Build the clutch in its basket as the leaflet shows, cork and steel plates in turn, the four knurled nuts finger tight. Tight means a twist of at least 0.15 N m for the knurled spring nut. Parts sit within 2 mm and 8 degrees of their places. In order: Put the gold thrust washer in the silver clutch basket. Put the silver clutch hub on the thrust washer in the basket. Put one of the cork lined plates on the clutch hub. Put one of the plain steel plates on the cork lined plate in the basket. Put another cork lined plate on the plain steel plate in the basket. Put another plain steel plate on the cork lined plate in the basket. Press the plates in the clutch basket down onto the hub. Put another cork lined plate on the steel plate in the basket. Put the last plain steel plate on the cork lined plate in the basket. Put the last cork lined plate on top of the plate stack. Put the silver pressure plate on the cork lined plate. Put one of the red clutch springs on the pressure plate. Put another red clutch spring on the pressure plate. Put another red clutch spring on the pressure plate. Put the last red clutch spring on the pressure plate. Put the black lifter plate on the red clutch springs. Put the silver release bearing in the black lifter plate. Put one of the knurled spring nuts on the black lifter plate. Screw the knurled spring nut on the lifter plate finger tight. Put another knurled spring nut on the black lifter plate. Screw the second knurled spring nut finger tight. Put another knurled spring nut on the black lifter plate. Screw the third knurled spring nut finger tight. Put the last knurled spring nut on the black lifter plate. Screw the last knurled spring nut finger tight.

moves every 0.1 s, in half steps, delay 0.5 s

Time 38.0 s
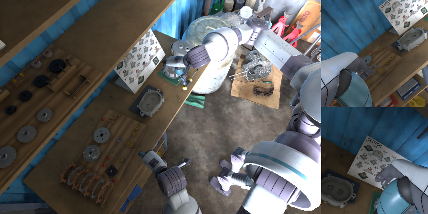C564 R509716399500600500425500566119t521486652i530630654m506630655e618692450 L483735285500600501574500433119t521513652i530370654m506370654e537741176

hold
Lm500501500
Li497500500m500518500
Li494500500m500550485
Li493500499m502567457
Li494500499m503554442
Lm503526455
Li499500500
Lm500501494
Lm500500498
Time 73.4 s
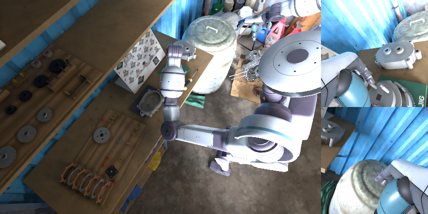C564 R643758515500600500432500573119t521486652i530630654m506630655e726625444 L512764463498600500513501401037t522482653i522403655m509445579e507763337

L500506500500500502500
L500514500499500504500
L500518500
L500518502500500502500
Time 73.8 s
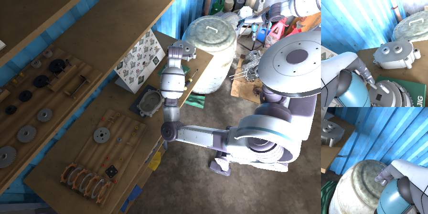C564 R643758515500600500432500573119t521486652i530630654m506630655e726625444 L513766463499600501513501401037t522482653i522403655m509445579e507763336

L500524500
L500528500
L498530500
L500528500
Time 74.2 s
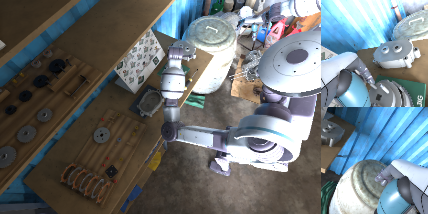C564 R643758515500600500432500573119t521486652i530630654m506630655e726625444 L513767463497600501513501401037t522482653i522403655m509445579e507764336

L500518500
hold
hold
hold
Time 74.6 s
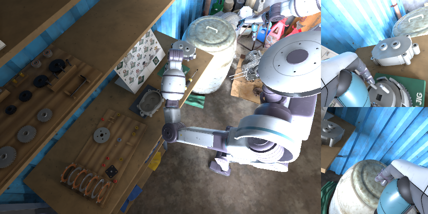C564 R643758515500600500432500573119t521486652i530630654m506630655e726625444 L513771464497600501513501401037t522482653i522403655m509445579e508766334

L500500500t500487499i501512499
Lt501500500i500501500
Lt500501500i500499500
hold
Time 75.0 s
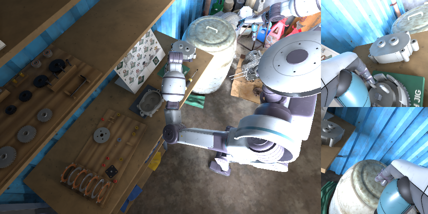C564 R643758515500600500432500573119t521486652i530630654m506630655e726625444 L512776464497600501513501401037t522482653i522403655m509445579e509768333

Lt500501500i500499500
hold
Lt500502500i500497500
Lt500502500
L500494500i500499500
L500482500t499500500m500501506
L500472500m500502509
L500468500m500501511
L500476500m500499508
Lm500499505
L500498500
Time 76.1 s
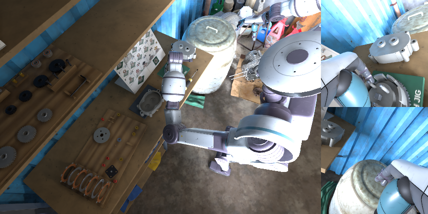C564 R643758515500600500432500573119t521486652i530630654m506630655e726625444 L513776464497600501513501401044t522486653i521399655m509445579e509768333

hold
Lm500500501
Li500498500
Lt500506501i502491501m499499514
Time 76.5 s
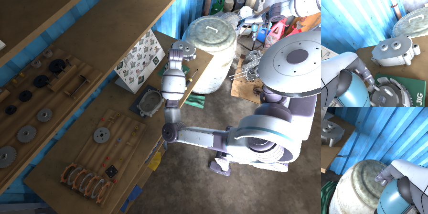C564 R643758515500600500432500573119t521486652i530630654m506630655e726625444 L512770464496600501513502401043t521486653i521399655m509446590e508766335

Lt500516501i505483501m498485539
Lt501520500i507476499m499449557
Lt501520498i507481498m501434547
Lt500514498i508488498m502446522
Lm502467503
Lm501485499
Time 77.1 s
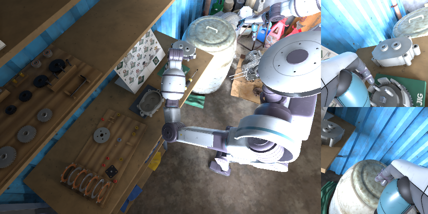C564 R643758515500600500432500573119t521486652i530630654m506630655e726625444 L512770464496600501513501401045t521487654i522396655m508446596e508765335

hold
L500498498
L496480491502494498500
L490462477505488495500
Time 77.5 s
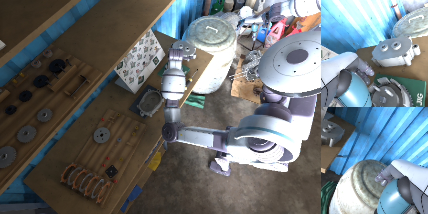C564 R643758515500600500432500573119t521486652i530630654m506630655e726625444 L512770464497600501513501401112t522510653i530371654m508385656e508765335

L477452449507484493500
L466456423507482493500
L462466415508478490500
L465478419510472488500
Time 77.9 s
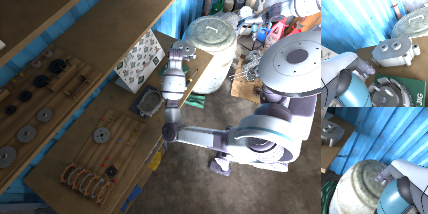C564 R643758515500600500432500573119t521486652i530630654m506630655e726625444 L512770464496600501513501401119t521513652i534370654m509370655e508765335

L466488423512468486500e503528426
L466492425512466486500
L463492419512466486500
L462492413512466486500
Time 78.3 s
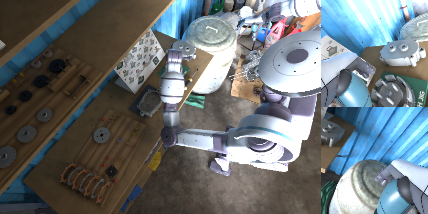C564 R643758515500600500432500573119t521486652i530630654m506630655e726625444 L508761454500600505523505403119t521513652i534370654m509370655e505766328

L458496406514466485500
L455498400514466487500
L455500396512468488500
L454500393512468486500
